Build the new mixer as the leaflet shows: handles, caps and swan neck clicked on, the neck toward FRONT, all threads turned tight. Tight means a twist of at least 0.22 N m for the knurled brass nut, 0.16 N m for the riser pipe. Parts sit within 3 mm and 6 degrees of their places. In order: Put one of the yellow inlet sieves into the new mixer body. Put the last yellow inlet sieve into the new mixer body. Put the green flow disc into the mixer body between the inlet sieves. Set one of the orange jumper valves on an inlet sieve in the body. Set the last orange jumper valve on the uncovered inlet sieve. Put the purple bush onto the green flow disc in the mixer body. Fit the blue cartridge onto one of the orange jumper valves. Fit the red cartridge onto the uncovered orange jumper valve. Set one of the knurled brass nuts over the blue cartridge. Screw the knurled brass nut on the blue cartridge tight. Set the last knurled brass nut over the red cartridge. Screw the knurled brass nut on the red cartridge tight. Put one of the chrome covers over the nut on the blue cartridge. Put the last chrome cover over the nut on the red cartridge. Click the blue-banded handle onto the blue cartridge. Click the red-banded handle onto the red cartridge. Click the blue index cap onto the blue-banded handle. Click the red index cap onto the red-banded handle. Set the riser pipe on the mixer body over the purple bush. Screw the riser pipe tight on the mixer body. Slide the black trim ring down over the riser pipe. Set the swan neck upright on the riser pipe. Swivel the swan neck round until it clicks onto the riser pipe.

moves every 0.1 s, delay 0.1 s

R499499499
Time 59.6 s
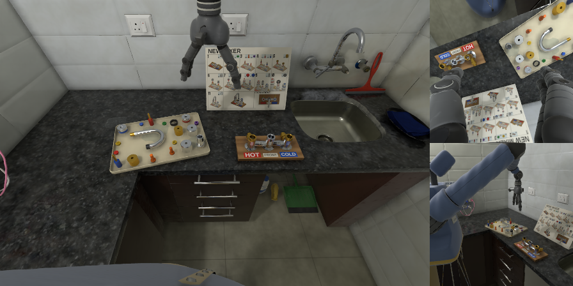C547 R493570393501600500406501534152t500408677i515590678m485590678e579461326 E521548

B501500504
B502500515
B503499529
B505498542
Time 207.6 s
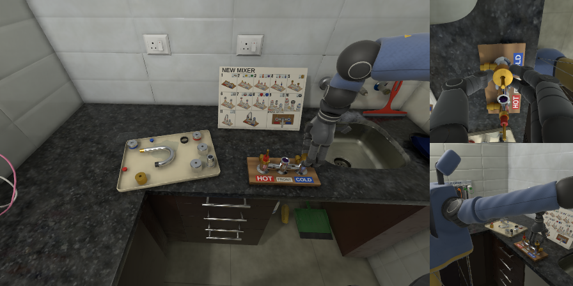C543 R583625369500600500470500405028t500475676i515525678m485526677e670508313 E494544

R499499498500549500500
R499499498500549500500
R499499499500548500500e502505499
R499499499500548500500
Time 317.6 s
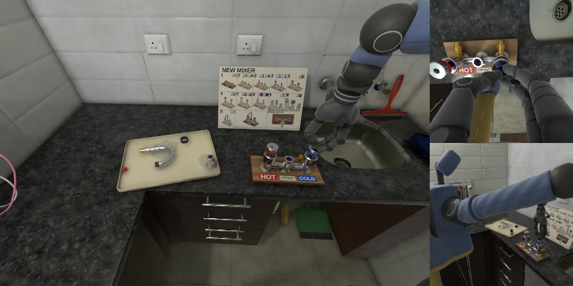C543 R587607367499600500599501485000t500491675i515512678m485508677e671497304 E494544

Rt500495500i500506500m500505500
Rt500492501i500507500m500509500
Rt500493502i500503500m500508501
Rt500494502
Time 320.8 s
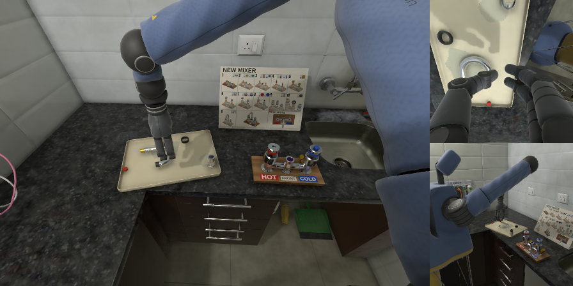C543 R448619368501600499516499401012t500482676i515516678m485517678e546486368 E494544

R435510501501516501500e442522503
R436510501501516500500e443523500
R437510501501516500500e444523497
R441510502501515501500e448522495
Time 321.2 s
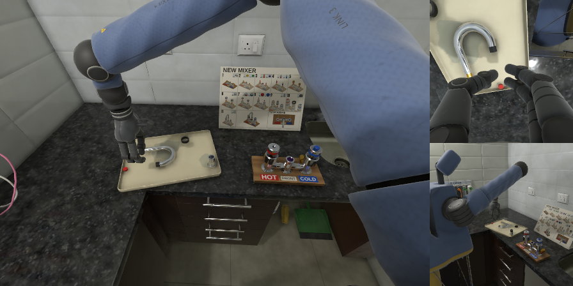C543 R420623368501600499491500400012t500482676i515516678m485517678e520495367 E494544

R452512501501513501500e458523496
R465514501501509501500e469521497
R481514500501505501500e481516499
R493512501
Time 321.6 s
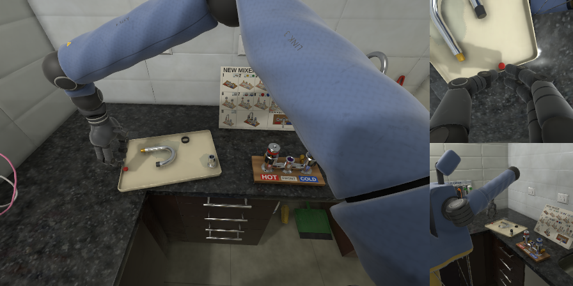C543 R405629368501600499478500403012t500482676i515516678m485517678e507502365 E494544

R499508500
R501505500
R501502499500500500500
R500500499
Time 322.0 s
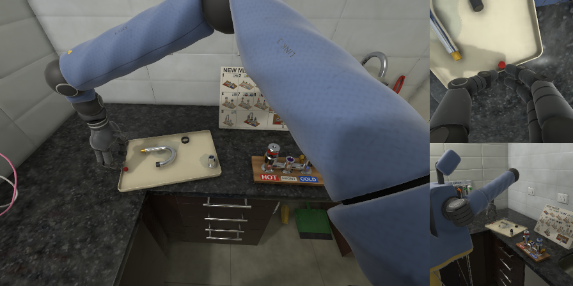C543 R404633369500600500477500403012t500482676i515516678m485517678e505505366 E494544

hold
hold
hold
hold
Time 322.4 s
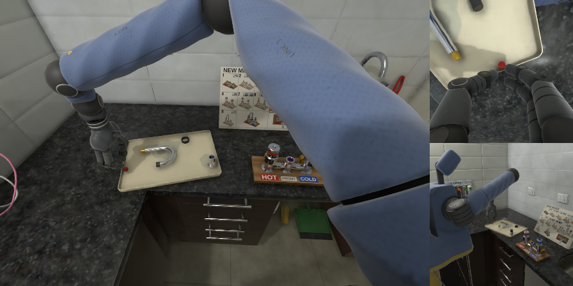C543 R404633369500600500477500403012t500482676i515516678m485517678e505505366 E494544

R501499499
R502499499
hold
hold
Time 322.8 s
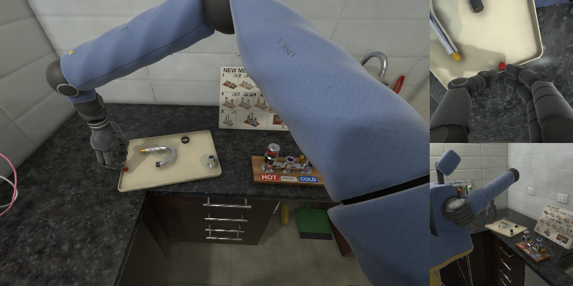C543 R404633369500600500477500403012t500482676i515516678m485517678e505505366 E494544

hold
hold
hold
hold
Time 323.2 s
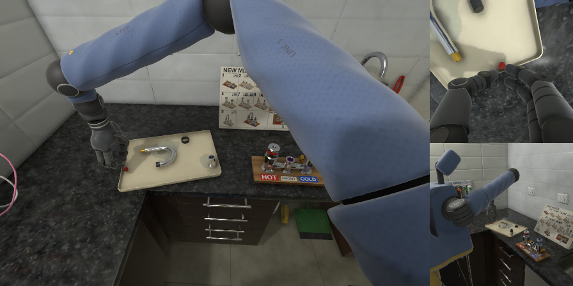C543 R404633369500600500477500403012t500482676i515516678m485517678e505505366 E494544

R500502499
R499506499
R499511499
R500514499500501500500
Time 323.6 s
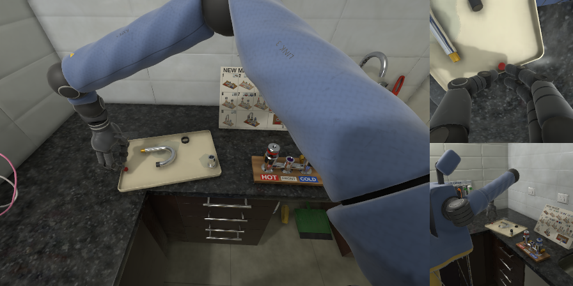C543 R404636369500600500477500403012t500482676i515516678m485517678e504507366 E494544

R500512499
R500508499
hold
hold
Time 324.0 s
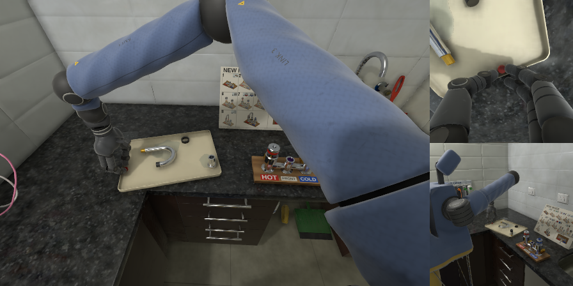C543 R404640369500600500476500403012t500482676i515516678m485517678e504510367 E494544

Rt500504500i500495500m500496500
Rt500505500m500495500
Ri500494500m500495500
Rt500505500i500494500m500495500
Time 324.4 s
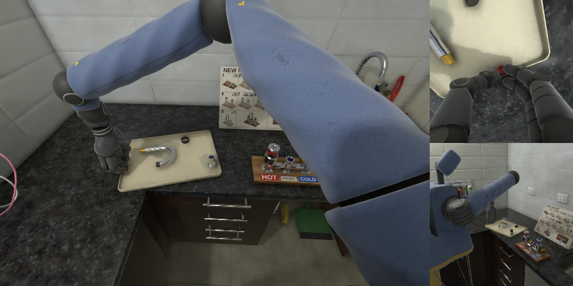C543 R404640369500600500476500403005t500486676i515512678m485513678e504510367 E494544

Rt500505500i500495500m500495500
Rt500505500i500499499m500495500
Rt500501499i500497498m500499499
Rt500504498i500494498m500497499
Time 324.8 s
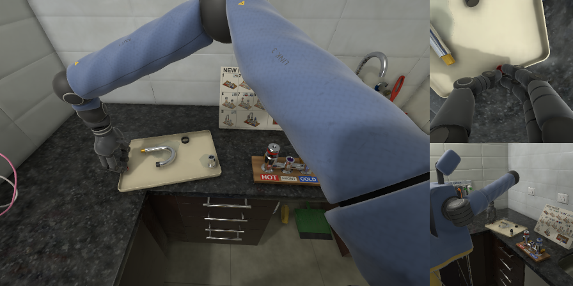C543 R404639369500600500476500403000t500490677i515510679m485508678e504510367 E494544

hold
Rt500503499
hold
hold
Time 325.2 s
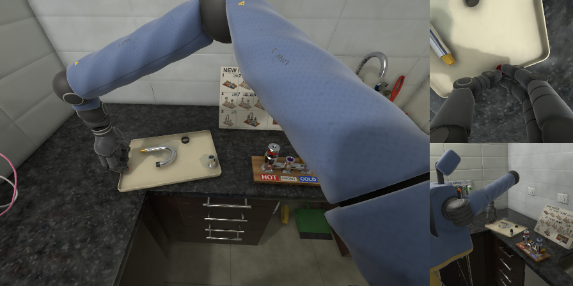C543 R404639369500600500476500403000t500490676i515509679m485506677e504510367 E494544

R501494499t500504499
R504489499
R513484500500503501500t500503499
R525482499500507500500e527489506
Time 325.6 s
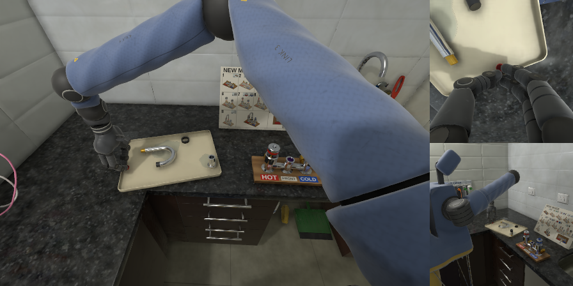C543 R407636369500600500474500403000t500490677i515508679m485506677e508508368 E494544

R540481499500511500500e539486508
R552482499500514500500
R559483500500516500500
R563483500499517499500
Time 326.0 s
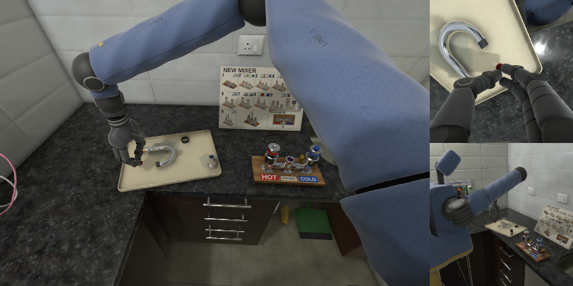C543 R424629369499600501459500409000t500490677i515508679m485506677e522503371 E494544

R563482500499517499500e562490505
R562482500499517499500e561489501
R563482499499517499500t500503498e563492499
R563483499499517499500t500504498e564494496
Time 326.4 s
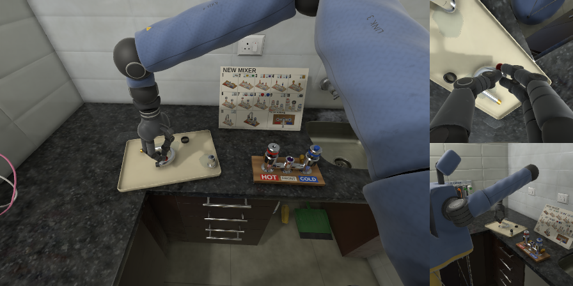C543 R454621370499600500435500424000t500490677i515508679m485506677e557498373 E494544

R563483500499517499500e564494492
R563482500499517499500e563493488
R563482500499517499500e563494485
R563482500499517499500e563496482
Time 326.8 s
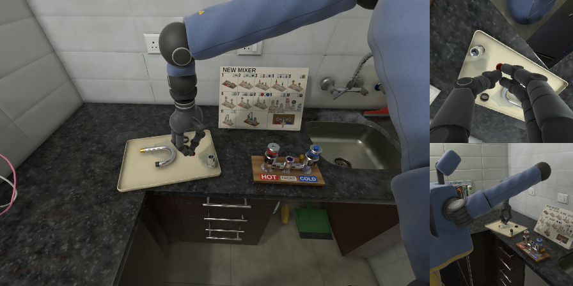C543 R478614370499600500420499441000t500490676i515508679m485506677e578495370 E494544

R562482500499517499500e563498479
R563482500499517498500e562499476
R563482500500517498500e560498472
R563482500500517499500e560499468
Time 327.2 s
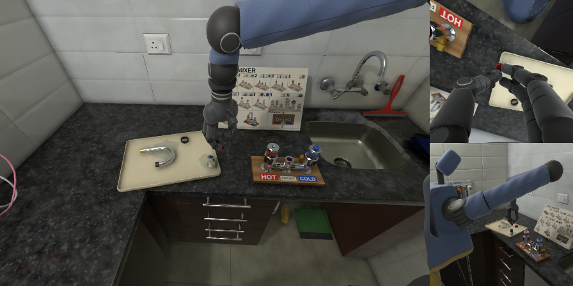C543 R505607371499600500407499463000t500490676i515508679m485506677e606493362 E494544

R562482500499517499500e559501465
R562482499499517499500e556504463
R559483500500516499500e551505463
R553485500500515498500e544504466
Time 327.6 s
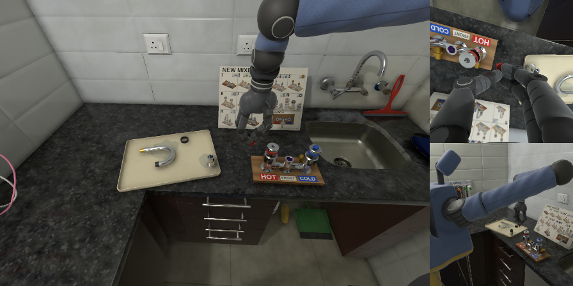C543 R535599372499600500401499490000t500490676i515508679m485506677e637493343 E494544

R542491500499512498500e531496470
R531498500499509499500e518486473
R518504500500505499500t500503499e508485482
R508509499500502499500e503494493
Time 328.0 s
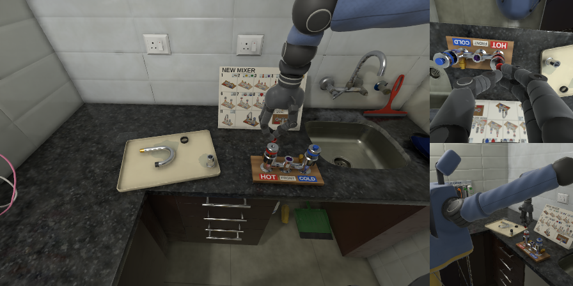C543 R549598372499600500400499504000t500490676i515508679m485506677e647489332 E494544

R502508499
R500505500
hold
hold
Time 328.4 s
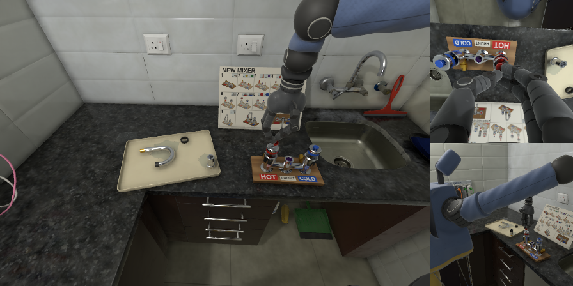C543 R550601372500600499400500504000t500490676i515508679m485506677e647489332 E494544

hold
hold
hold
hold
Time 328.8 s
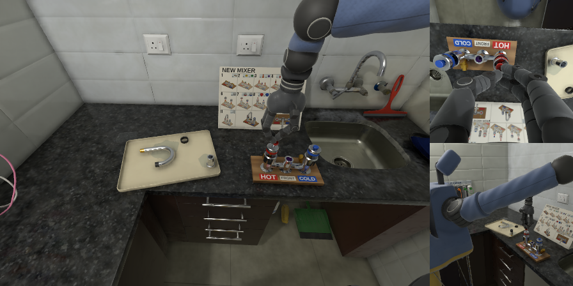C543 R550601372500600499400500504000t500490676i515508679m485506677e647489332 E494544

R498499499
hold
hold
hold
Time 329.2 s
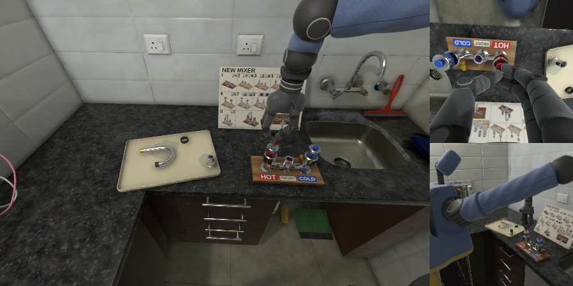C543 R550601372500600499400500504000t500490676i515508679m485506677e646489332 E494544

hold
hold
hold
R498502502
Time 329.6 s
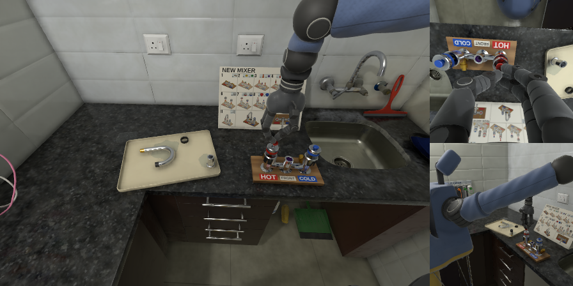C543 R550601372500600499400500504000t500490676i515508679m485506677e646489332 E494544

R498505504
R498507503
R499506500
R499505498
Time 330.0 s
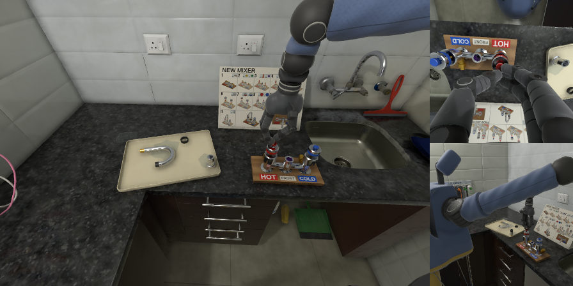C543 R549604374500600499400500504000t500490676i515508679m485506677e646491334 E494544

R499504498
hold
R499500499
hold
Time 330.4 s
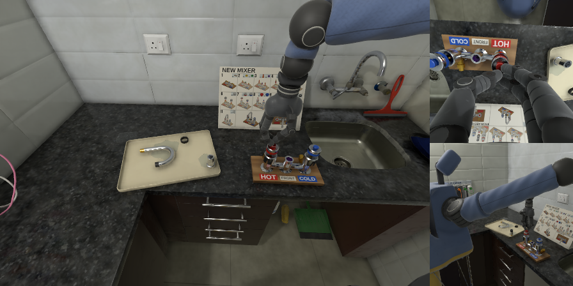C543 R549606374500600499400500504000t500490676i515508679m485506677e646492334 E494544

hold
R499501499
R499504499
R499507498
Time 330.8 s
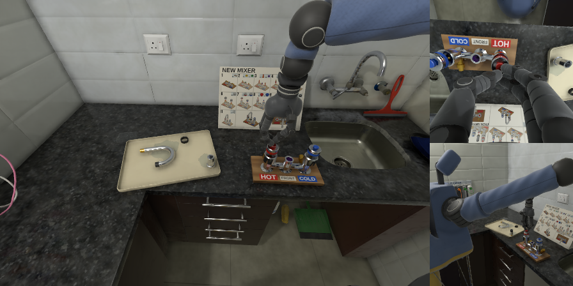C543 R549606374500600499400500504000t500490677i515508678m485506677e646492335 E494544

R499509498
R500512498
R501514498
R501516498
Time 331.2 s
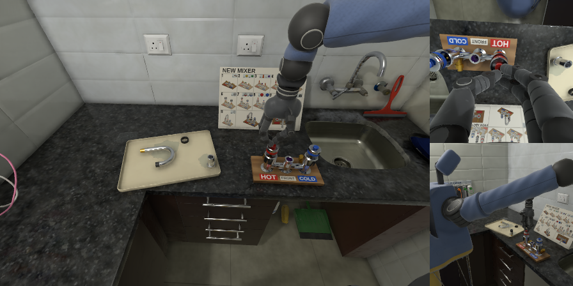C543 R549607375499600499400499504000t500489677i515507677m485506677e646493336 E494544

R501518498
R501518498
hold
hold
